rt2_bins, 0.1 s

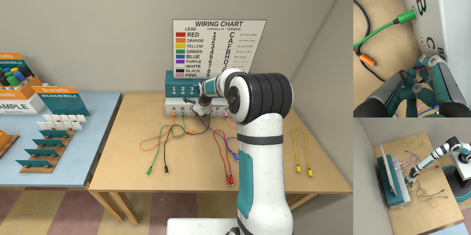R 700 48 887, 26 -2 -96, 24 -97 8, 25, tips 0 24 107, 25 -9 146, 15 21 146, 5 -10 126, 23 9 79. Base. Head 0 45. Camera 24 187 1557, 71 0 -71, 0 -100 0

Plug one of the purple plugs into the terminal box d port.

0 125 128 128 128 126 132 201 128 128 128 128 128 128 128 128 128 128 128 128 128 128 128 128 128 128 128 128
